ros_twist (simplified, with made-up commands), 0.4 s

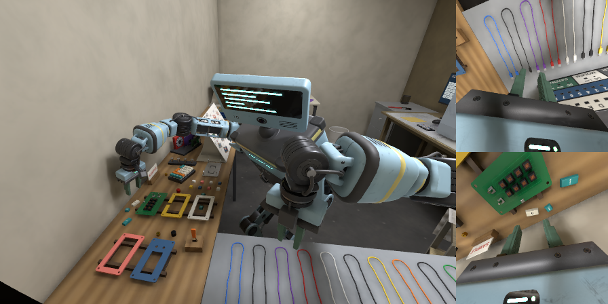R 687 -253 91, 10 -17 -98, 84 54 -1, 45. L 433 383 252, -1 0 -100, -34 94 0, 26. Base. Camera 724 585 645, -47 -75 -46, -84 54 -1

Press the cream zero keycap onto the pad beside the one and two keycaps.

right_twist: {linear: {x: 0.013, y: -0.014, z: -0.101}, angular: {x: 0.07, y: 0.03, z: -0.06}}
right_gripper: {position: 0.045}
left_twist: {linear: {x: 0.000, y: 0.000, z: 0.000}, angular: {x: 0.00, y: 0.00, z: 0.00}}
left_gripper: {position: 0.026}
cmd_vel: {linear: {x: 0.000, y: 0.000}, angular: {z: 0.000}}
